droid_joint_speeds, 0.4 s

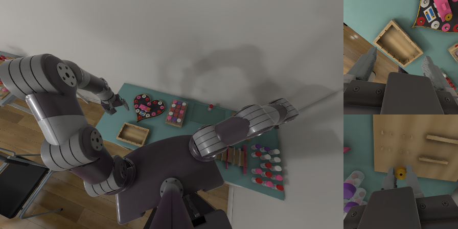R joints 86 64 28 55 0 34 -161, 91 -669 50, 0 0 -100, 96 -26 0, 22. L joints 0 25 14 109 0 32 0, 426 188 259, 0 0 -100, 0 -100 0, 94. Torso joints 805. Base. Head -17 63. Camera 1 -22 880, 43 -13 -89, -30 -95 0

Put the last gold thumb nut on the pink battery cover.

[-0.24, -0.84, 0.37, 0.76, 0.01, -0.30, -0.24, 1.00, 0.00, 0.00, 0.00, 0.00, 0.00, 0.00, 0.00, 0.00, -0.001, 0.000, 0.000, 0.000, 0.00, 0.00]
